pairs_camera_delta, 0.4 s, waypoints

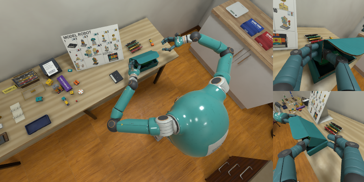R 218 -363 1113, -90 15 41, 3 -92 39, 48, tips 0 -33 145, 12 32 146, -12 32 147. L -14 -229 1122, 5 -80 60, 99 -3 -12, 2, tips 0 10 146, 12 -8 147, -12 -9 147. Base. Camera 1877, 7 -34 -94

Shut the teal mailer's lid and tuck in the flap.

R: position x=-42 y=+7 z=-30 rotation rx=+8.9 ry=+6.9 rz=-19.8 grip=+1 thumb thumb_x=+0 thumb_y=-1 thumb_z=+0 index index_x=+0 index_y=+0 index_z=+1 middle middle_x=+0 middle_y=-1 middle_z=+0 | L: position x=-1 y=+0 z=+3 rotation rx=-0.4 ry=+0.2 rz=+0.0 grip=-2 thumb thumb_x=+0 thumb_y=-9 thumb_z=-4 index index_x=+0 index_y=+1 index_z=+0 middle middle_x=+0 middle_y=+9 middle_z=-3
